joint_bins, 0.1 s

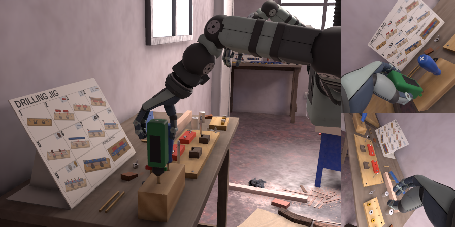R joints 165 74 54 115 78 -25 -73, 406 -319 287, -1 0 -100, 87 50 -1, 22, tips 13 22 105, 20 57 106, 6 56 106, -8 34 55. L joints 152 72 40 101 63 -2 -62, 496 422 192, -1 0 -100, -100 -2 1, 55, tips 13 -6 104, 18 -74 106, 4 -72 105, -10 -72 102. Torso joints 713. Base. Camera 251 1181 432, 26 -94 -23, -96 -27 0

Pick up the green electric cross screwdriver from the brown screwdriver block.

128 128 128 128 128 128 128 68 128 128 128 128 128 128 128 128 128 128 128 128 127 129 127 129 126 130 128 147 128 127 128 128 129 128 128 129 128 128 129 128 128 128 128 128
